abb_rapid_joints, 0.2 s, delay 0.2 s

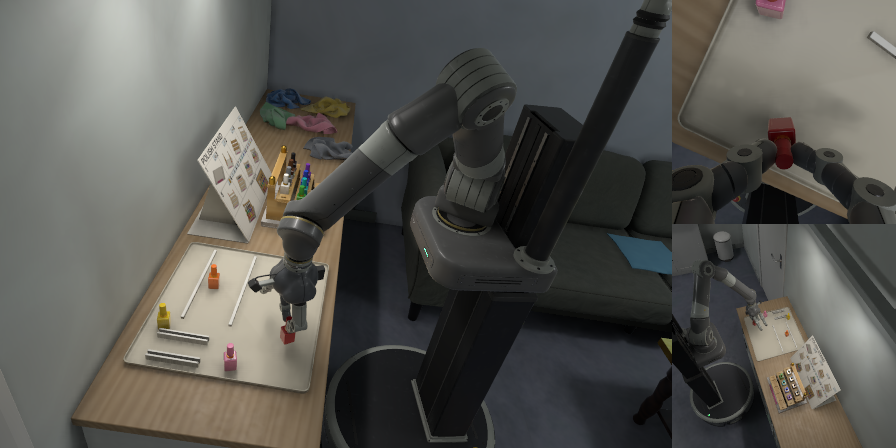R joints -57 39 -39 122 30 39 52, 478 166 883, 2 -4 -100, 29 -96 5, 9, tips 0 -18 175, 30 107 171, 0 15 178, -30 112 167. Torso joints 797. Base. Camera 558 920 1687, -16 -81 -57, -99 10 13
MoveAbsJ [-56.9,38.7,-39.2,121.5,30.2,38.6,52.5], vmax, fine, tool0;
g_MoveTo 9.3;
Set_thumb [0.0,-17.8,175.2];
Set_index [30.3,107.4,170.7];
Set_middle [0.0,14.8,177.6];
Set_ring [-30.3,112.0,167.0];
Set_torso [797.4];
Set_base [0.0,0.0,0.0];

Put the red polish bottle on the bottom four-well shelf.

MoveAbsJ [-49.1,33.3,-43.1,129.8,30.9,35.7,44.5], vmax, fine, tool0;
g_MoveTo 0.0;
Set_thumb [0.0,-4.6,170.4];
Set_index [30.3,109.0,169.8];
Set_middle [0.0,-5.5,167.9];
Set_ring [-30.3,98.8,175.3];
Set_base [0.2,0.0,0.0];
